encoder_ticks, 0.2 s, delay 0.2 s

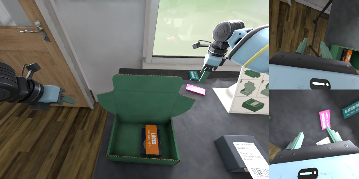R joints 115 39 -75 64 82 -100 -39, 635 -344 163, -1 0 -100, 89 -46 0, 76. L joints 101 71 -67 132 73 -77 59, 467 273 164, 42 -17 -89, -7 -99 16, 45. Torso joints 385. Base. Head 0 46. Camera 203 0 508, 70 0 -72, 0 -100 0
3352,2490,1193,2771,2978,911,1605,76,3198,2853,1281,3548,2878,1174,2719,45,385,0,0,2048,2048,2571

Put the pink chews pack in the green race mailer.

3324,2475,1188,2711,2951,960,1552,76,3198,2852,1281,3547,2878,1174,2719,45,385,0,0,2048,2050,2570
